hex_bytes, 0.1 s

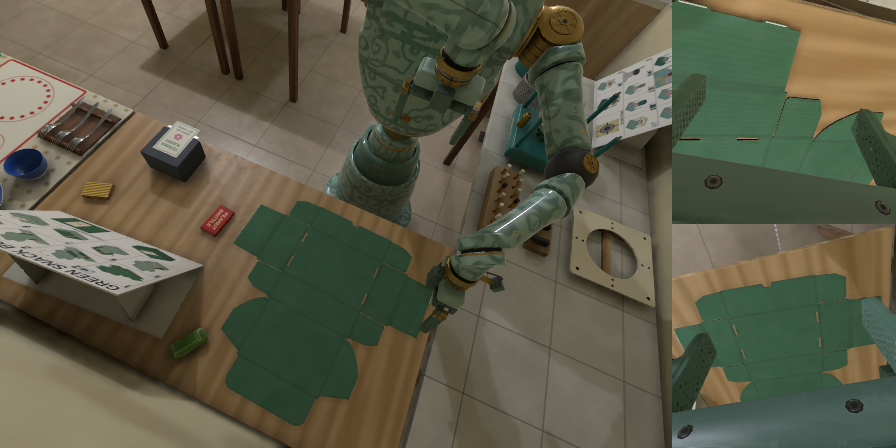R 235 454 457, 0 100 0, 92 0 -39, 110. L 298 707 157, -15 95 -28, -38 -31 -87, 110. Base. Camera 1587, 10 89 45, 99 -12 0

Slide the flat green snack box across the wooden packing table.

8008008008008008000007F78108027E980B819000800800800
